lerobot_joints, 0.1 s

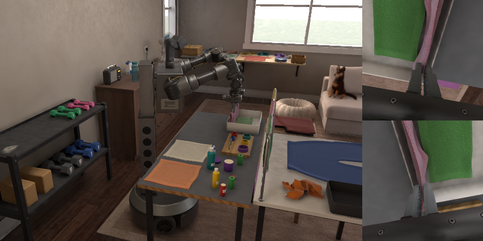R joints 112 -2 -114 91 -65 21 112, 510 -8 131, 0 0 -100, 94 -35 0, 6. L joints 112 14 -119 90 -66 21 55, 565 143 131, 0 0 -100, -94 34 0, 6. Torso joints 652. Base. Camera 24 -2167 906, 5 93 -36, 100 -5 1
{"right_j1.pos": 111.7, "right_j2.pos": -1.6, "right_j3.pos": -113.9, "right_j4.pos": 90.5, "right_j5.pos": -65.5, "right_j6.pos": 21.4, "right_j7.pos": 112.3, "right_grip.pos": 6, "left_j1.pos": 111.7, "left_j2.pos": 13.7, "left_j3.pos": -119.3, "left_j4.pos": 89.9, "left_j5.pos": -66.3, "left_j6.pos": 21.0, "left_j7.pos": 55.0, "left_grip.pos": 6, "t1.pos": 651.9, "forward.pos": 0.0, "left.pos": 0.0, "turn_left.pos": 0.0}

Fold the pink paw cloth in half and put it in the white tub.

{"right_j1.pos": 110.4, "right_j2.pos": -1.7, "right_j3.pos": -114.9, "right_j4.pos": 89.3, "right_j5.pos": -65.0, "right_j6.pos": 20.7, "right_j7.pos": 111.2, "right_grip.pos": 7, "left_j1.pos": 110.3, "left_j2.pos": 12.9, "left_j3.pos": -119.8, "left_j4.pos": 88.0, "left_j5.pos": -65.7, "left_j6.pos": 20.4, "left_j7.pos": 54.3, "left_grip.pos": 7, "t1.pos": 652.0, "forward.pos": -0.1, "left.pos": 0.0, "turn_left.pos": 0.0}
